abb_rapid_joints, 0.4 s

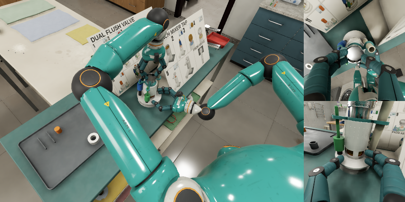R joints 113 38 -112 116 160 60 25, 521 111 45, 69 69 -22, 72 -68 15, 50, tips 0 -34 145, 12 33 147, -12 33 146. L joints 123 56 -78 82 -75 98 -37, 557 142 170, 0 3 -100, -2 -100 -3, 31, tips 0 25 145, 12 -23 146, -12 -23 146. Torso joints 409. Base. Camera 74 313 666, 56 -22 -80, -28 -96 6
T_ROB_R: MoveAbsJ [113.4,38.0,-112.4,116.5,159.8,59.5,25.2], vmax, fine, tool0;
T_ROB_R: g_MoveTo 50.0;
T_ROB_R: Set_thumb [0.0,-34.0,145.4];
T_ROB_R: Set_index [11.5,33.0,146.7];
T_ROB_R: Set_middle [-11.5,33.2,146.5];
T_ROB_L: MoveAbsJ [122.8,55.6,-78.0,81.8,-75.4,97.9,-37.2], vmax, fine, tool0;
T_ROB_L: g_MoveTo 31.0;
T_ROB_L: Set_thumb [0.0,24.8,145.1];
T_ROB_L: Set_index [11.5,-23.3,146.4];
T_ROB_L: Set_middle [-11.5,-23.2,146.3];
Set_torso [408.9];
Set_base [0.0,0.0,0.0];

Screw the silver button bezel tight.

T_ROB_R: MoveAbsJ [113.1,37.7,-112.7,116.0,160.2,58.8,25.3], vmax, fine, tool0;
T_ROB_R: g_MoveTo 51.8;
T_ROB_R: Set_thumb [0.0,-36.5,146.0];
T_ROB_R: Set_index [11.5,32.5,146.7];
T_ROB_R: Set_middle [-11.5,31.6,146.5];
T_ROB_L: MoveAbsJ [119.8,56.0,-73.5,83.4,-78.3,99.0,-85.0], vmax, fine, tool0;
T_ROB_L: g_MoveTo 33.2;
T_ROB_L: Set_thumb [0.0,24.7,145.1];
T_ROB_L: Set_index [11.5,-24.9,147.3];
T_ROB_L: Set_middle [-11.5,-26.6,147.2];
Set_base [0.0,-0.1,0.0];
